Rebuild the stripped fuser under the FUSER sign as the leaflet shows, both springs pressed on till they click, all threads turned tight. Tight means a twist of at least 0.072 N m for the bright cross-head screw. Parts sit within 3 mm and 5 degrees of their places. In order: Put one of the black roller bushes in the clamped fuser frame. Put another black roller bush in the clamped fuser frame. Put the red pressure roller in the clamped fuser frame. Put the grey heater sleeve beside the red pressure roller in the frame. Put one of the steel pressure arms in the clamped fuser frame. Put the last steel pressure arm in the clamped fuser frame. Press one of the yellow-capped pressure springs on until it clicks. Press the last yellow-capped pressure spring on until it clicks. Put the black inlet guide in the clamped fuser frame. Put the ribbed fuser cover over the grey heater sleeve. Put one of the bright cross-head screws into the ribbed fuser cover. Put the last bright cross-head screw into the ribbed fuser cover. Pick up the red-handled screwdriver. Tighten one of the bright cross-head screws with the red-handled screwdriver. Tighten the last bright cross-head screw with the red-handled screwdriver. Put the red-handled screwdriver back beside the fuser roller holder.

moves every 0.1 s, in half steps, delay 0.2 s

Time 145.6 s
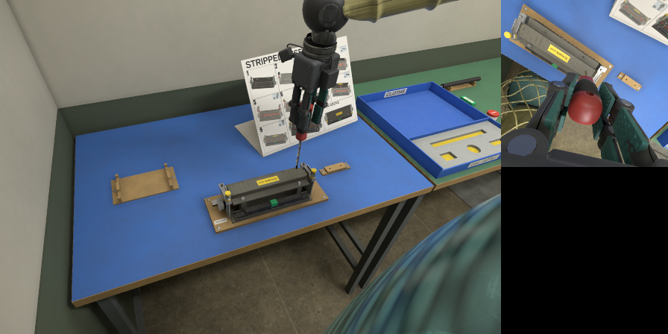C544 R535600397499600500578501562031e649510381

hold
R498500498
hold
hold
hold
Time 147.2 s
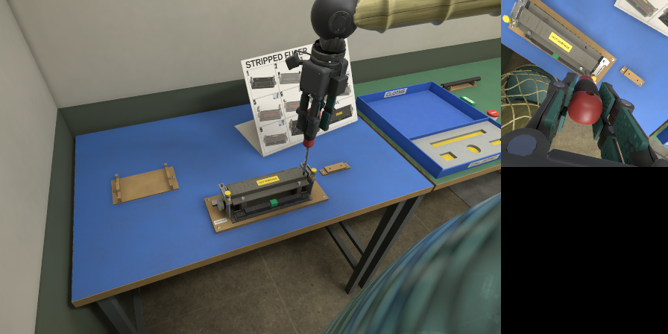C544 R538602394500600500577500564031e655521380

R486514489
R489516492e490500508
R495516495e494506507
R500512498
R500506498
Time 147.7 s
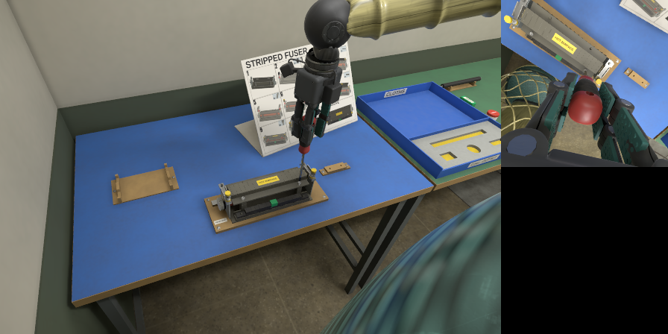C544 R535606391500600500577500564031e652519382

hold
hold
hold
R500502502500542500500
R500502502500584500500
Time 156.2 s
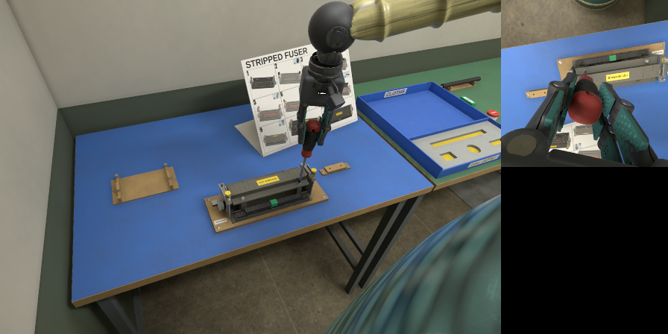C544 R537607391499600500401499517031e652514380

R496504497500602500500e492488500
R498504500500578500500
R498504498502536500500
R498504498502510500500
hold
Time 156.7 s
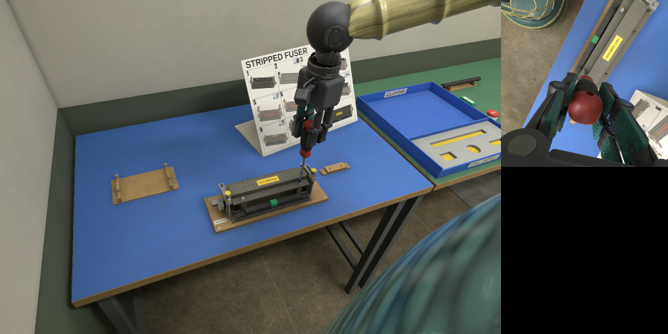C544 R536607391500600499444500583031e650510380

R500504500
R500502500
R500498498
R500496500500474500500e509534506
R502496500500432500500e515548507
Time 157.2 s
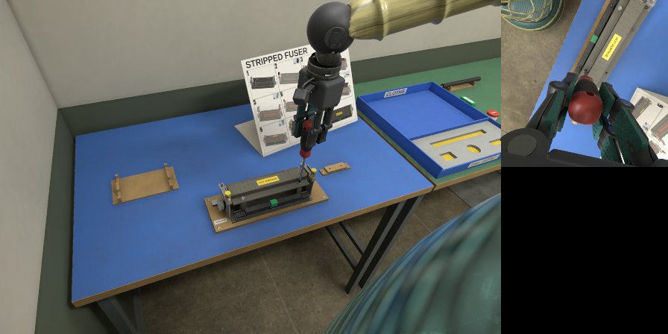C544 R537607391500600500445500584031e650510380

R502498502500408500500e511534504
R502498502500400500500
R498498500500398498500e504510503
R496498501500398498500
R498500502500398498500e501510504
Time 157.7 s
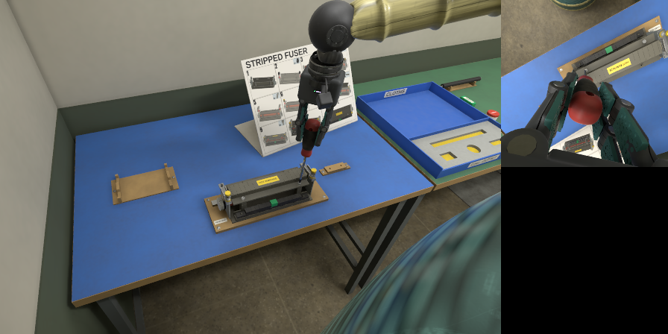C544 R537606392499600500404500528031e653517381

R502500502500400500500
R502500500500400500500
R500498502500398500500
R496500501500400498500e501508504
R494500501500398498500
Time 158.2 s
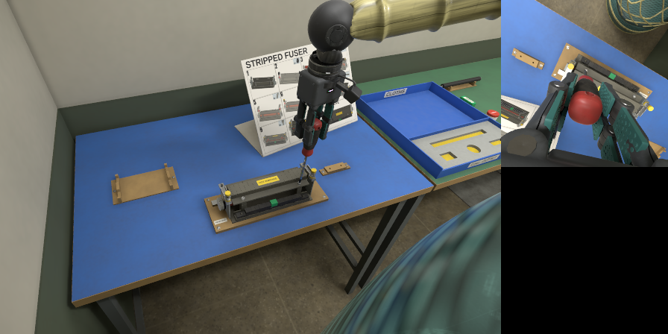C544 R537606392500600500422500437031e653520381

R498500502500398500500
R498498502500400500500
R496498501500400500500e504508503
R496500497502400500500
R497500495502400500500
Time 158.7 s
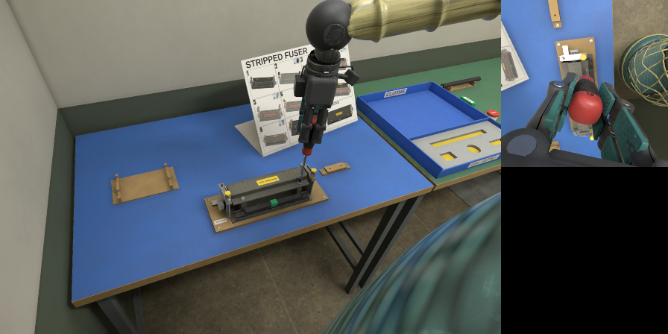C544 R536606393500600500507500400031e653521382

R498498498502400500500
R494498499500400498500e497504505
R494500499500400498500
R498500498500398500500
R498498498500398500500
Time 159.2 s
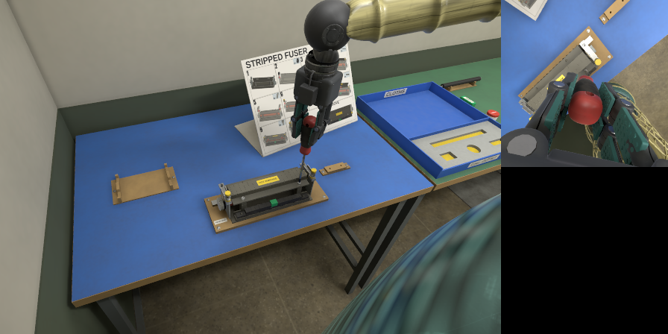C544 R535606392500600500585500448031e652522383

R501498494502400500500e500510500
R499500496500400500500
R498500498498400500500
R501502496500418500500
R500506498500458500500
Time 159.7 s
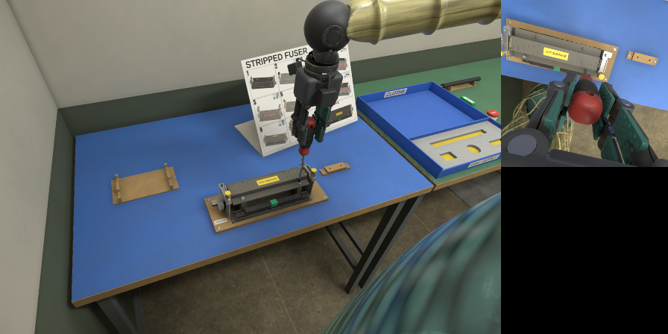C544 R535607392500600500592500540031e653524383

R498508500500508500500
R498506502500558500500e500504502
R498506500502590500500
R498506502502602500500
R501506504500602502500e500498498
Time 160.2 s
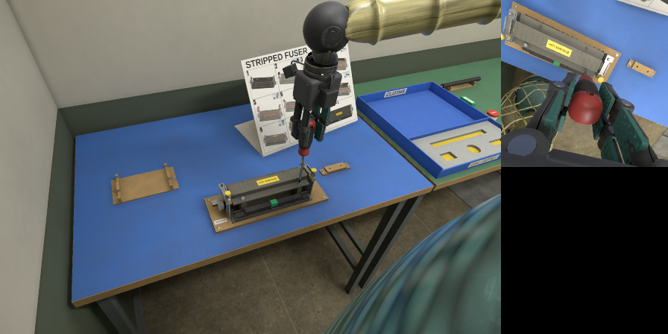C544 R535607391500600500592500540031e652523383

R501506504500602502500e507506497
R504506501502604502500
R500506500502604500500
R500506502500604500500e502500500
R500506502500604500500
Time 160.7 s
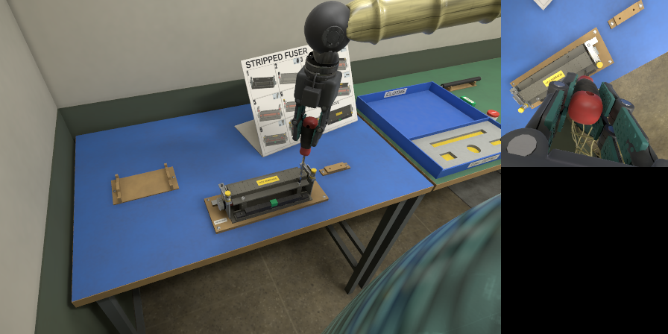C544 R536607392500600500586500448031e653522383

R504506503500604502500
R504506501502602502500e509504496
R502506498502604500500
R500506498502604500500
R502506500500604500500e502500498
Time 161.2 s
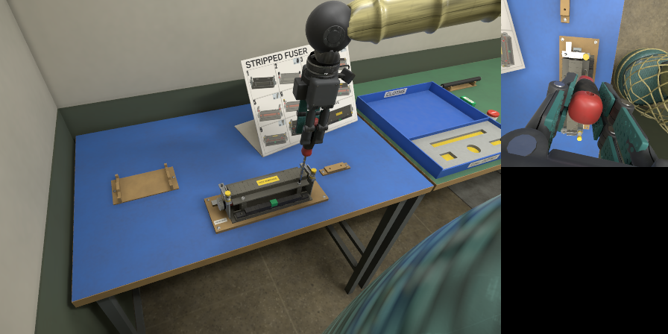C544 R536607392500600500507500400031e653522382

R502504500500604500500
R500504498502604500500e504500499
R501504496502604500500
R501504496502604500500
R500504500500604500500e498494500
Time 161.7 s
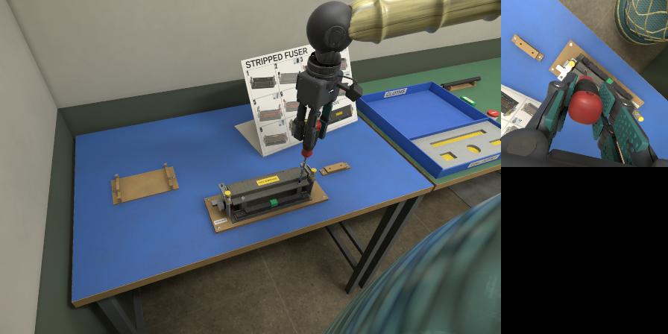C544 R537607392500600500422500437031e653520382

R500504500500604500500
R500504498500604500500
R499504496502602500500e496492499
R499504496502602500500
R498504498500604500500e492490500
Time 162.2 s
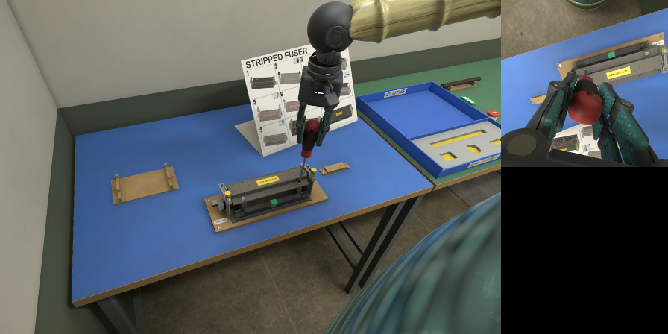C544 R537607391500600500404500528031e653518381

R498504500500590500500
R498504500500552500500
hold
hold
R500500500
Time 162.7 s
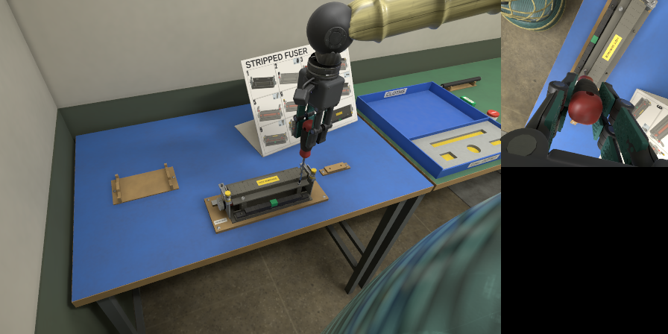C544 R536607391500600500445500583031e652515381

R500496500500496500500e502506500
R500496500500460500500e504510501
R498498498502420498500
R502498498502402500500e504512499
R502498502500400500500e508518500
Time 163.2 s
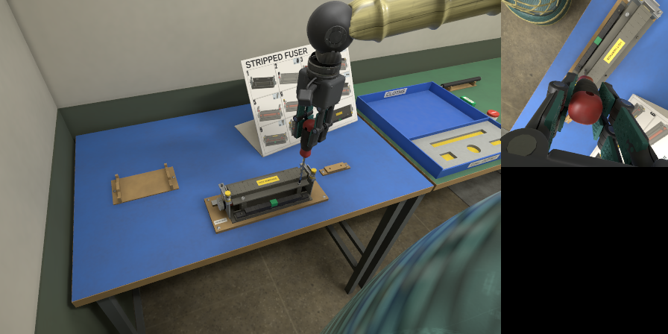C544 R537607391500600500429500570031e652516381

R502498502500400500500
R500500502500400498500e504508503
R498500502500400498500
R496500501500400498500
R500498502500400500500e504510501
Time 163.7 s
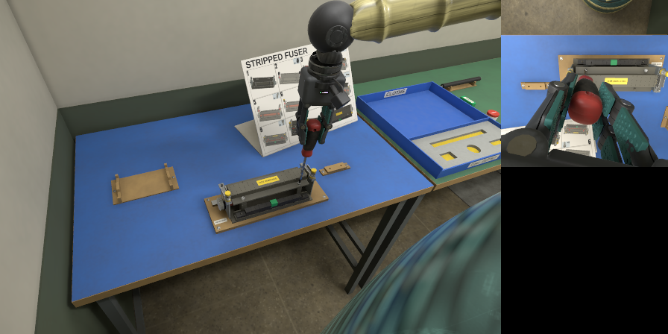C544 R537607392500600500402500482031e653519381

R500498502500398500500
R498500502500400500500
R498500502500400500500e500506502
R496500501500398500500
R496500501500398500500e499508504
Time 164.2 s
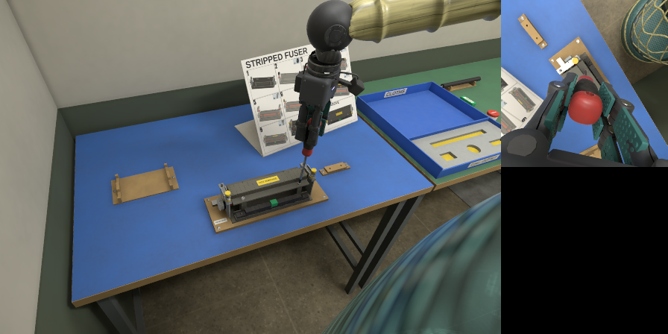C544 R537607392500600500458500409031e653520382

R498498500502400500500
R496498497502400500500
R498498498502400500500
R494500499500400498500e497506505
R495500497500398498500
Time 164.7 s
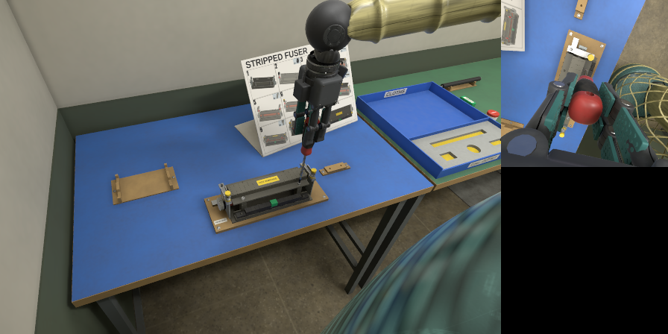C544 R536607392500600500550500414031e653522382

R498500498500398500500
R498498498500398500500
R499498494502400500500
R498500498500400500500e504510501
R501500496500400500500
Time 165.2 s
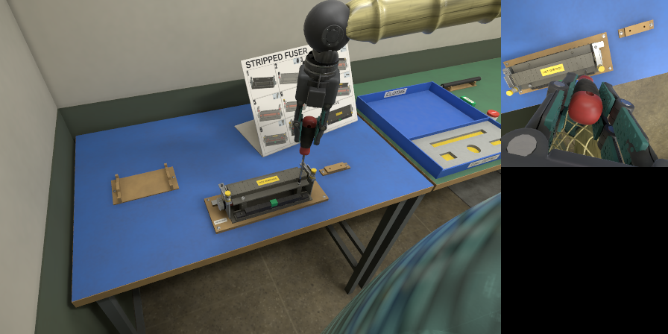C544 R535607392500600500600500492031e652523383

R501500496500402500500
R498502498500434500500
R498508500
R498508502500530500500e495506503
R498506502500576500500e500502502
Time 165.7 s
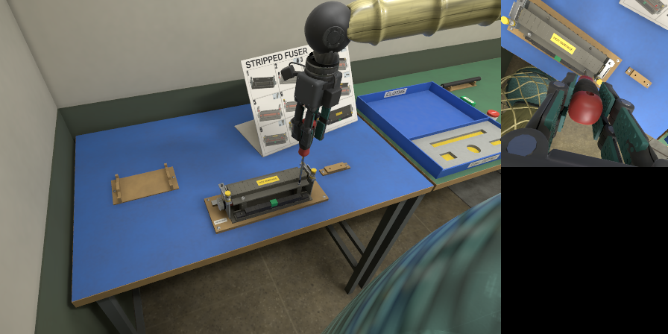C544 R535607391500600500577500564031e653524383

R498506500502596500500
R498506500502600500500
R502506502500602502500e500504498
R501506504500602502500
R503506505500606502500
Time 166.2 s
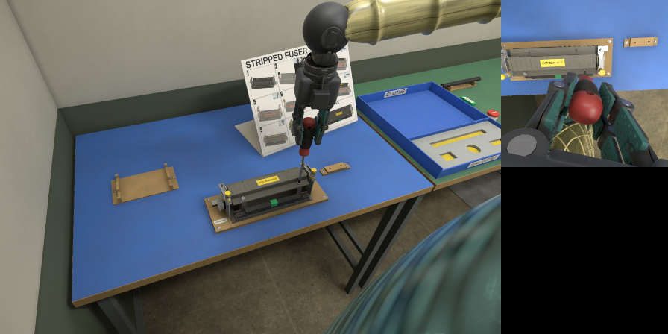C544 R535607392501600501600499496031e652523383

R502506500502604502500e500504498
R500506500502602500500
R500506502500602500500
R504506503500604502500e505504497
R504506501502606502500
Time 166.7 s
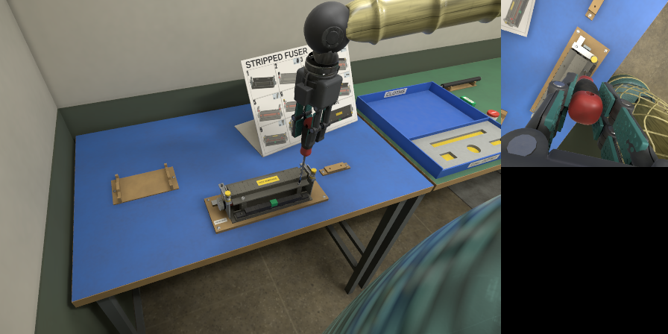C544 R536607392500600500554500416031e652522383

R502506500502604500500e504504499
R502506498502604500500
R500506498502604500500
R500506498502602500500e500500500
R500506498502602500500
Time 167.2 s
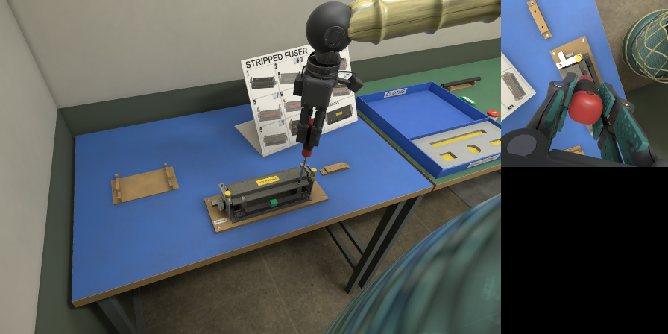C544 R537607392500600500461500408031e653522382

R500506500500604500500
R500506500500604500500
R501506496502602500500e502498498
R501506496502604500500
R501506496502604500500
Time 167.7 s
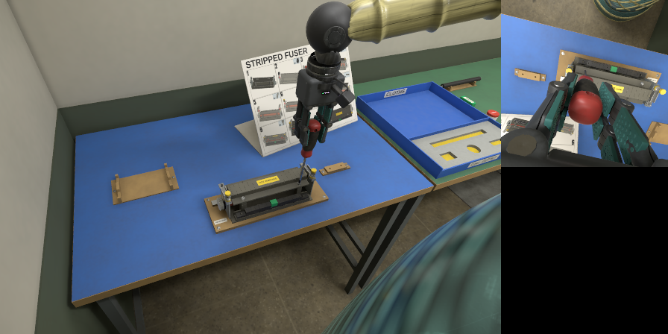C544 R537607392500600499402500478031e652519382

R498504500500604500500e498494500
R498504500500604500500
R498504500500602500500
R499504496502576500500e498492500
R500504498502536500500
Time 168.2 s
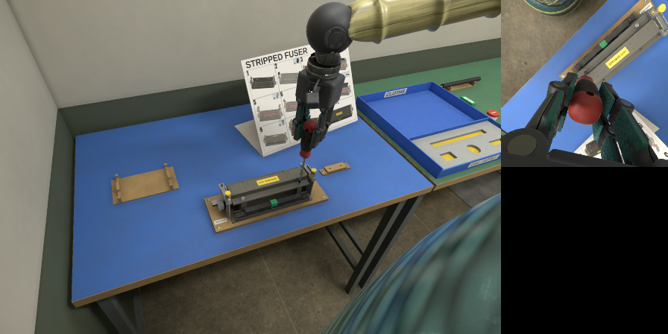C544 R536607391500600499426500568031e652518381

R500504500
hold
hold
R500502498
R500498498
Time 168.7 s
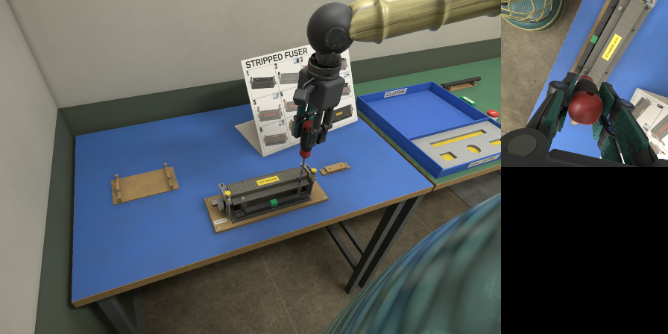C544 R536607391499600500445500583031e652517381

R500496500500476500500
R500496500500434498500e500506502
R500496502500408498500
R500498500500400498500
R502498500500398500500e504512501
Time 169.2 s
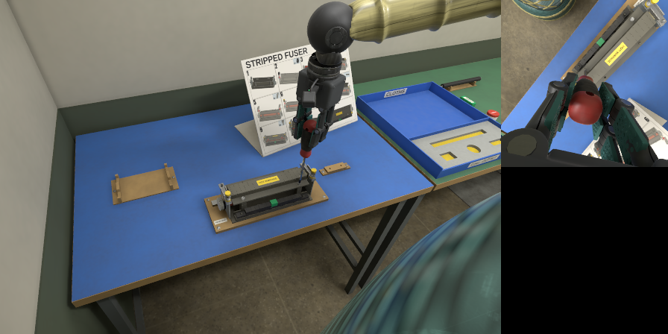C544 R537607391500600500421500561031e652518381

R502500500500400500500
R502500502500398500500e504514501
R500500502500398500500
R496500501500400498500e499506504
R495498503500400498500
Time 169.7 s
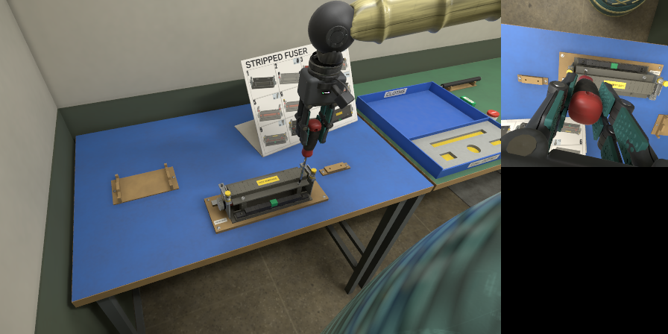C544 R537607392500600500404500471031e654520381

R498498502500400500500
R498500502500398500500e502510502
R498500502500398500500
R498500502500400500500
R498498500502400500500
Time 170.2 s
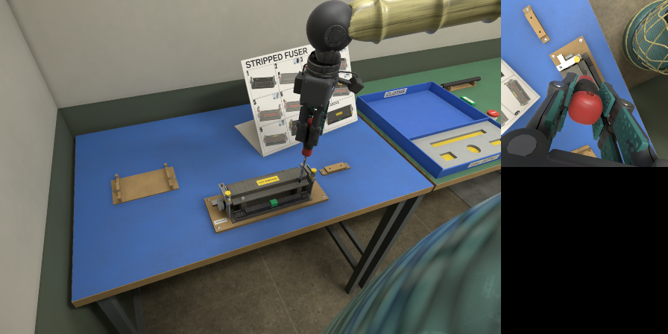C544 R537607392500600500470500405031e653522382

R496498499502398500500e498502502
R495498497502400498500
R494500499500400498500e497504505
R496500497500400500500
R496500497500398500500
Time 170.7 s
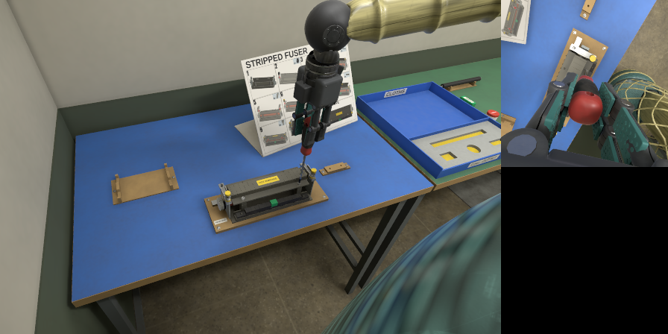C544 R536607392500600500560500420031e653522383

R498500498500400500500
R498500498500400500500e502510500
R498500498500400500500
R499498496500398500500
R499498494502398500500
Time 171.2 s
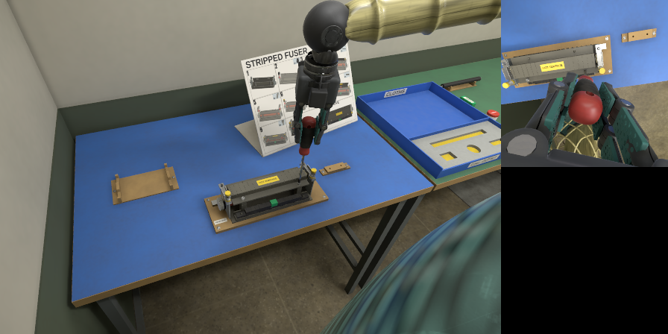C544 R535607392500600500600500503031e652524383

R499500494502418500500e502512500
R500506498500460500500
R502508502498508502500
R500506502500558502500
R498506502500590500500
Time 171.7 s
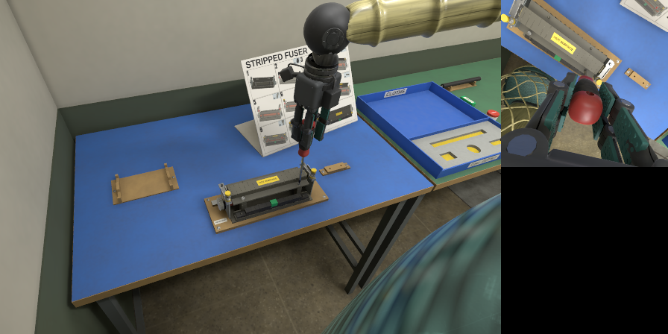C544 R535607391500600500578500563031e653525383

R498506502500602500500e496496501
R498506502500604500500
R502506502500604502500
R502506502500604502500e502504498
R502506502500604502500
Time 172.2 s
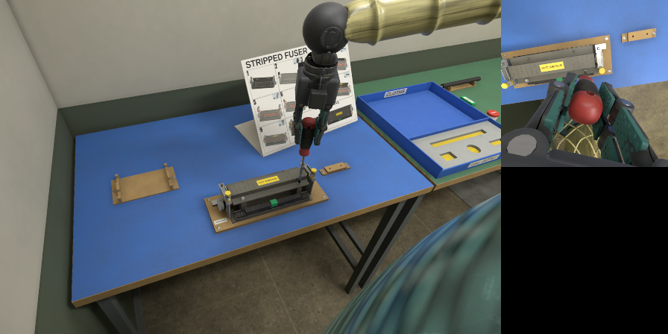C544 R535607392500600500599500484031e652523383

R500506502500602500500
R500506498502602500500e502500498
R500506500502604500500
R504506503500602502500
R504506503500604502500e507506497
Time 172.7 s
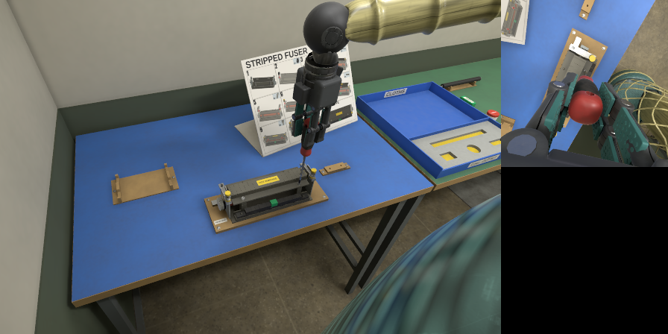C544 R536607392501600500543500410031e652522383

R504506499502604502500
R500504498502602500500
R501504496502604500500e500498498
R500504500500604500500
R500504500500602500500
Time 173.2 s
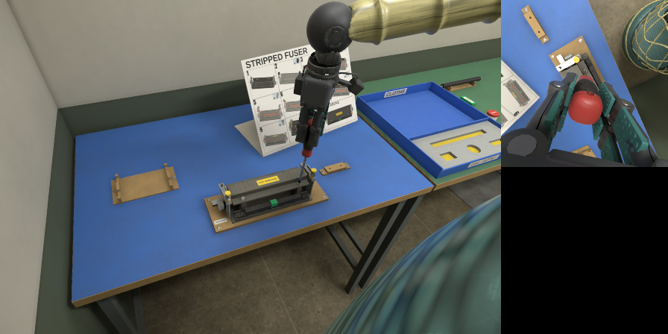C544 R537607392500600500451500413031e653522382

R501504496502602500500e498498500
R501504496502604500500
R500504498500604500500
R498504498500602500500e496492501
R498504498500602500500
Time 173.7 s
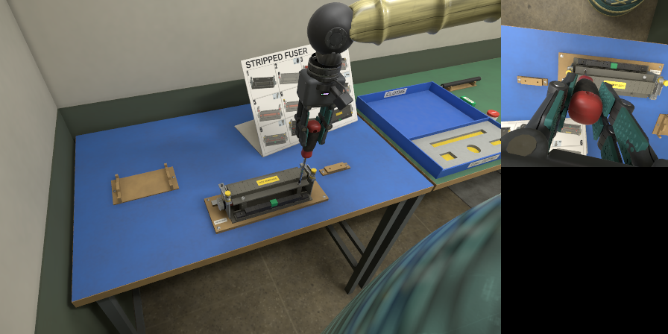C544 R537607392500600500400500491031e653521382

R498504498500602500500e496494499
R498504498500604500500
R499504496502592500500e492492500
R498504500500552500500
R498504500500518500500
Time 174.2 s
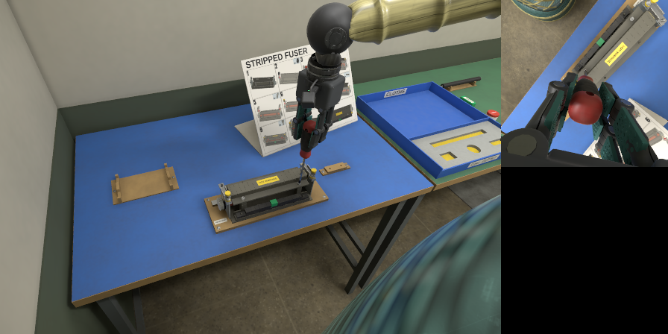C544 R537607391500600500434500575031e652518381

hold
R500504498
hold
R500498500
R500496500500488500500
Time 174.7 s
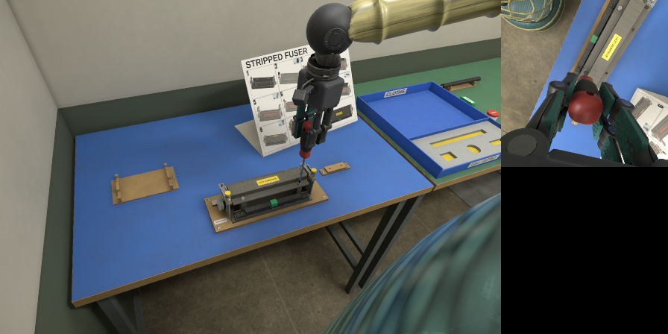C544 R536607391500600500445500584031e652517381

R502496500500450500500e502506498
R500496500500416498500e504512503
R498498500500402498500
R502500502500398500500
R502500502500398500500
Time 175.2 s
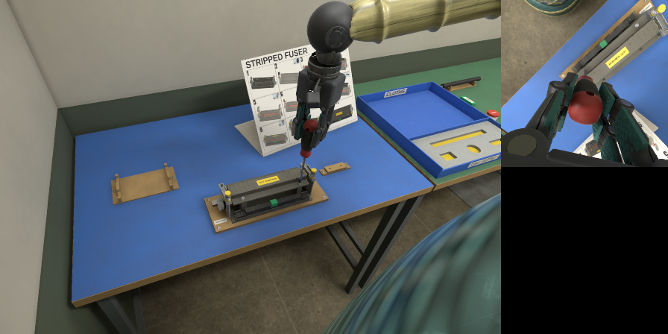C544 R537607391500600500415500552031e653519381

R502498502500400500500e504510501
R500498502500400500500
R498500502500400500500e502510502
R496500501500398498500
R500500500502398500500
